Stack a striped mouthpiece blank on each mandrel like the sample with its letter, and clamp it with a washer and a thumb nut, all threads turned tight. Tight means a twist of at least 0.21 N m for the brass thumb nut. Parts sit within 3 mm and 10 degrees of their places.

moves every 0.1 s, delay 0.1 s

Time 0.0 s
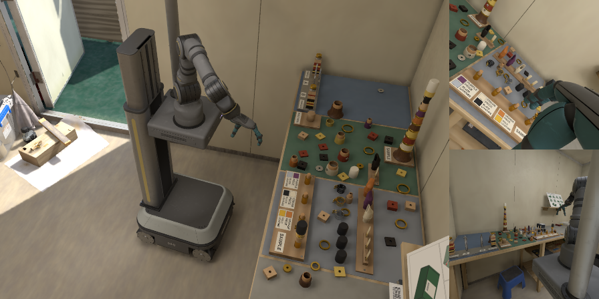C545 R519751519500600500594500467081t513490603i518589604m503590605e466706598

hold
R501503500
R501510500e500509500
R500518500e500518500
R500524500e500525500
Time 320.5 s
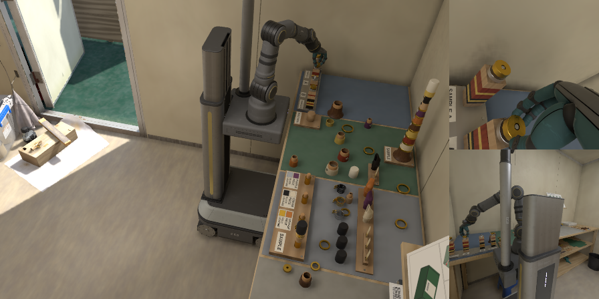C545 R619794708500600500589500545020t507522604i523554606m504554605e550715640

R500500501t500499500m500501500
R500501500500496501500t501499500i500502500m500502500
R499501500500485501500t501498500i500502500m500502500
R500500499501474501500t504494500i499508500m500507500
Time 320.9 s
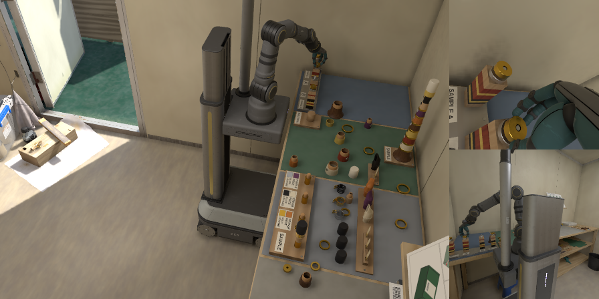C545 R619795708500600500588501548025t505519604i522556606m504557606e550715640

R501499499501475500500t506494500m501509499
R502498499501485499500t505497500i498505499m501506499
R501499499t504500500m501501499
Rt503502500i499498499m501500500
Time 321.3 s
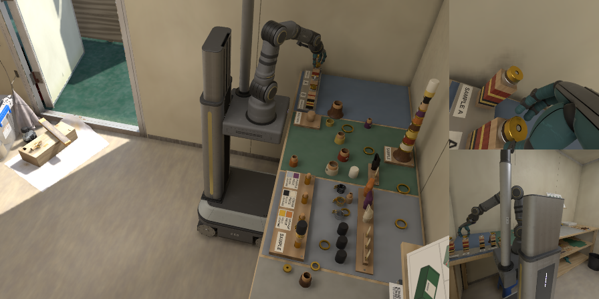C545 R619795708500600500573500569037t511515604i521563605m504565605e550715639

Rt502506500i499495500m501496500
hold
R500500499i500496500m500496500
Rt500499500i500495500m500496500
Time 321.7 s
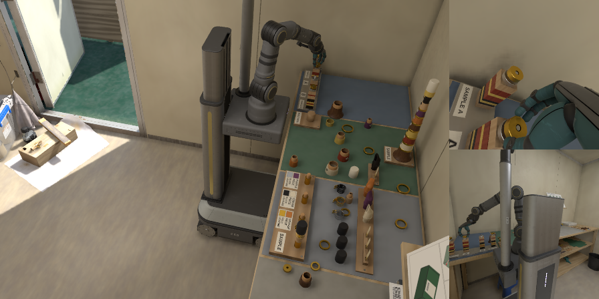C545 R619795708500600500573500569029t513518604i520558605m505562605e550715639

Rt500498500m500496500
Ri500496500m500496500
Ri500501500m500496500
Ri500501500m500496500
Rm500495500
Rt500505499i500497499m500499499
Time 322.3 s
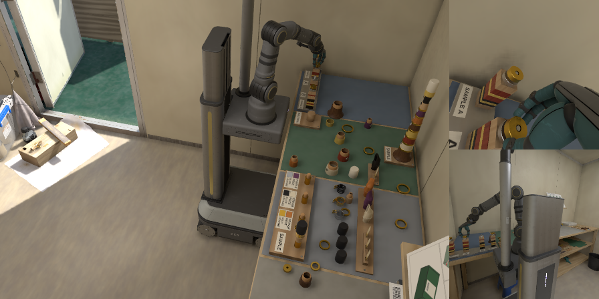C545 R619795708500600500573500569027t513517604i520556605m505556605e550715639

Rt501510498i499494498m500497498
Rt501514497i499492498m500495497
Rt500508499i499495499m500496499
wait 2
R500500499500506500500t500510498i499494499m499495498
R500500499500512500500t501517496i499491498m499492497
R500500499500516500500t501519495i499490497m499491496
